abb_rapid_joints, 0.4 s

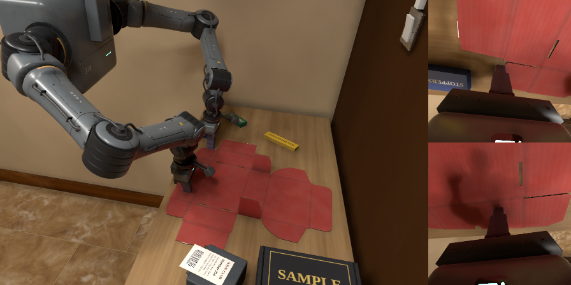R joints 72 35 -101 106 -63 -17 -19, 399 -104 15, 2 17 -98, -9 -98 -17, 0. L joints 80 32 -110 100 -67 -13 -28, 426 164 12, 0 1 -100, -9 -100 -1, 0. Torso joints 458. Base. Camera 614 -931 797, -13 81 -57, 98 19 4
T_ROB_R: MoveAbsJ [71.8,34.9,-101.2,105.7,-62.8,-17.2,-18.9], vmax, fine, tool0;
T_ROB_R: g_MoveTo 0.0;
T_ROB_L: MoveAbsJ [79.6,32.5,-110.0,100.2,-66.7,-13.2,-28.4], vmax, fine, tool0;
T_ROB_L: g_MoveTo 0.0;
Set_torso [457.6];
Set_base [0.0,0.0,0.0];

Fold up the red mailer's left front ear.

T_ROB_R: MoveAbsJ [71.3,35.0,-101.4,105.4,-62.0,-17.5,-19.4], vmax, fine, tool0;
T_ROB_L: MoveAbsJ [80.8,36.1,-107.2,104.0,-65.5,-10.1,-29.4], vmax, fine, tool0;
Set_torso [456.7];
Set_base [0.0,-0.1,0.0];
